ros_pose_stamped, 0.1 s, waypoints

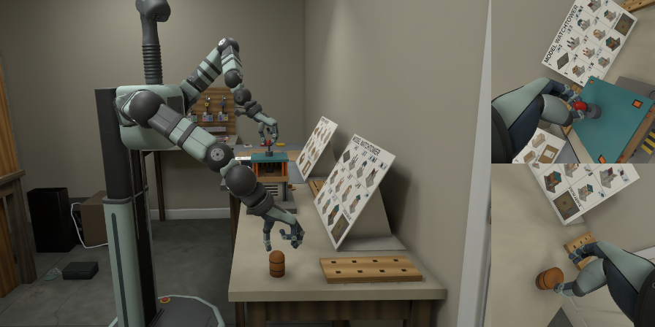R 568 -467 878, 0 2 -100, 90 44 1, 52, tips 12 7 105, 20 72 105, 5 71 105, -9 34 55. L 462 88 1040, 4 2 -100, -99 10 -4, 12, tips 12 -26 105, 20 -51 106, 5 -49 105, -8 -34 53. Base. Camera 663 -1297 1267, -20 95 -22, 98 20 -4
right_pose: {position: {x: 0.5678, y: -0.4666, z: 0.8782}, orientation: {x: -0.531, y: -0.847, z: -0.008, w: 0.005}}
right_gripper: {position: 0.0520}
right_thumb: {thumb_x: 0.0122, thumb_y: 0.0069, thumb_z: 0.1045}
right_index: {index_x: 0.0201, index_y: 0.0717, index_z: 0.1055}
right_middle: {middle_x: 0.0052, middle_y: 0.0714, middle_z: 0.1050}
right_ring: {ring_x: -0.0089, ring_y: 0.0341, ring_z: 0.0551}
left_pose: {position: {x: 0.4619, y: 0.0883, z: 1.0405}, orientation: {x: -0.672, y: 0.740, z: -0.007, w: 0.020}}
left_gripper: {position: 0.0122}
left_thumb: {thumb_x: 0.0123, thumb_y: -0.0255, thumb_z: 0.1046}
left_index: {index_x: 0.0202, index_y: -0.0513, index_z: 0.1056}
left_middle: {middle_x: 0.0052, middle_y: -0.0494, middle_z: 0.1051}
left_ring: {ring_x: -0.0082, ring_y: -0.0339, ring_z: 0.0529}
base: {forward: 0.0000, left: 0.0000, turn_left: 0.000}

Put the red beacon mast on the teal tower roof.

right_pose: {position: {x: 0.5678, y: -0.4660, z: 0.8779}, orientation: {x: -0.535, y: -0.845, z: -0.010, w: 0.008}}
right_thumb: {thumb_x: 0.0122, thumb_y: 0.0070, thumb_z: 0.1045}
right_index: {index_x: 0.0203, index_y: 0.0719, index_z: 0.1055}
right_middle: {middle_x: 0.0051, middle_y: 0.0720, middle_z: 0.1050}
right_ring: {ring_x: -0.0089, ring_y: 0.0341, ring_z: 0.0552}
left_pose: {position: {x: 0.4619, y: 0.0879, z: 1.0410}, orientation: {x: -0.671, y: 0.741, z: -0.010, w: 0.018}}
left_gripper: {position: 0.0000}
left_thumb: {thumb_x: 0.0125, thumb_y: -0.0297, thumb_z: 0.1040}
left_index: {index_x: 0.0201, index_y: -0.0485, index_z: 0.1050}
left_middle: {middle_x: 0.0052, middle_y: -0.0497, middle_z: 0.1046}
left_ring: {ring_x: -0.0082, ring_y: -0.0338, ring_z: 0.0538}
base: {forward: -0.0001, left: 0.0004, turn_left: 0.000}
